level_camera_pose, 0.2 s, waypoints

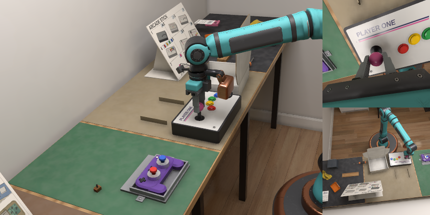R 83 723 1254, 0 100 0, 52 0 85, 33. Base. Camera 1680, -4 49 87, 100 8 0
R521681564500600500552500585033 B500500500

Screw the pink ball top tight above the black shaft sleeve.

R521681564500600500589500545029
